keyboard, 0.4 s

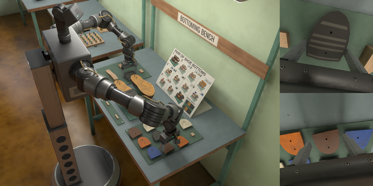R 169 1273 988, 0 100 0, -81 0 -59, 79. L -82 1292 1721, 0 100 0, -89 0 -45, 97. Base. Camera 1315, 0 66 75, 100 0 0

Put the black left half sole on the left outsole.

L> d50 r53 s16 x1
